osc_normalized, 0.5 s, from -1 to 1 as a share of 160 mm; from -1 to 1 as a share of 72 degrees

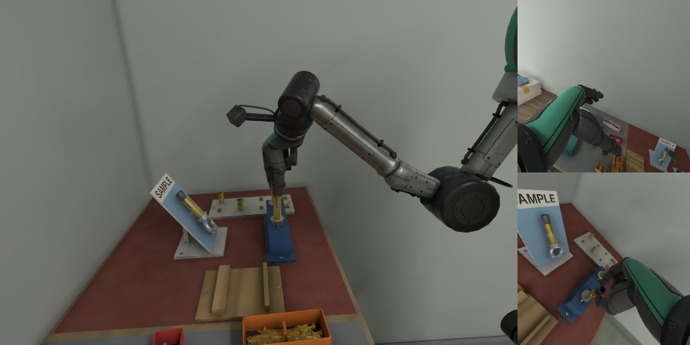R 469 -359 152, 1 -1 -100, 18 -98 1, 11, tips 14 28 124, 18 64 125, 6 44 70, -10 42 62, -21 41 55. L 393 118 569, 49 -63 -60, -82 -56 -8, 96, tips 15 12 123, 21 -106 124, 4 -106 125, -13 -107 122, -28 -104 102. Base. Camera 532 255 398, -4 -94 -33, -100 7 -7

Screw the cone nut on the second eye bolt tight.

[0.000, 0.000, 0.000, 0.000, 0.000, 0.000, 0.99, -0.006, 0.090, -0.007, 0.015, -0.095, -0.013, 0.000, 0.000, 0.000, 0.000, 0.000, 0.000, 0.000, 0.000, 0.000, 0.000, 0.000, 0.000, 0.000, 0.000, 0.000, -1.00, 0.000, 0.000, 0.000, 0.000, 0.000, 0.000, 0.000, 0.000, 0.000, 0.000, 0.000, 0.000, 0.000, 0.000, 0.000, 0.000, 0.000, 0.000]
